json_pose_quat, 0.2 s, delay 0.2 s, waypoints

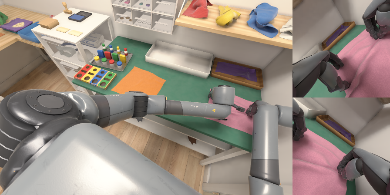R 647 -273 16, 4 0 -100, 100 -1 4, 0, tips 16 47 121, 24 55 124, 6 55 124, -13 50 121. L 618 -93 17, 2 -1 -100, -100 1 -2, 48, tips 16 -14 124, 26 -79 125, 6 -79 124, -15 -79 121. Base. Camera 109 38 611, 48 29 -83, 52 -85 0
{"right": {"position": [0.647, -0.273, 0.016], "rotation": [0.015, 0.710, 0.704, 0.016], "gripper": 0.000, "thumb": [0.016, 0.047, 0.121], "index": [0.024, 0.055, 0.124], "middle": [0.006, 0.055, 0.124], "ring": [-0.013, 0.050, 0.121]}, "left": {"position": [0.618, -0.093, 0.017], "rotation": [0.003, -0.705, 0.709, -0.008], "gripper": 0.048, "thumb": [0.016, -0.014, 0.124], "index": [0.026, -0.079, 0.125], "middle": [0.006, -0.079, 0.124], "ring": [-0.015, -0.079, 0.121]}, "base": [0.000, 0.000, 0.000]}

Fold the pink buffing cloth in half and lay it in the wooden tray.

{"right": {"position": [0.647, -0.273, 0.013], "rotation": [0.011, 0.710, 0.704, 0.012], "thumb": [0.022, 0.073, 0.106], "index": [0.022, 0.036, 0.115], "middle": [0.006, 0.044, 0.119]}, "left": {"position": [0.620, -0.092, 0.011], "rotation": [0.005, -0.704, 0.710, -0.004], "thumb": [0.017, -0.014, 0.123], "ring": [-0.015, -0.077, 0.121]}}
